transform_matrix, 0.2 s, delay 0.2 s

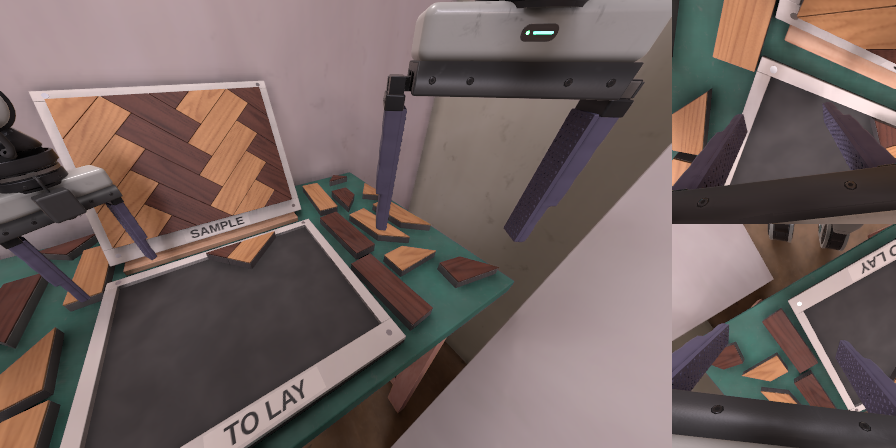R 363 -81 233, 0 0 -100, 0 100 0, 128. L 363 423 76, -2 -7 -100, 93 -36 1, 91. Base. Camera 156 12 374, 79 11 -60, 14 -99 0
right matrix: -1.000 0.001 -0.001 0.363 0.001 1.000 0.002 -0.081 0.001 0.002 -1.000 0.233; gripper: 0.128
left matrix: 0.364 0.931 -0.018 0.363 0.929 -0.364 -0.070 0.423 -0.072 0.009 -0.997 0.076; gripper: 0.091
base: 0.000 0.000 0.000

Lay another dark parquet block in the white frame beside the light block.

right matrix: -1.000 0.001 -0.001 0.364 0.001 1.000 0.001 -0.081 0.001 0.001 -1.000 0.233
left matrix: -0.375 0.926 0.039 0.323 0.921 0.377 -0.097 0.537 -0.105 -0.001 -0.995 0.075
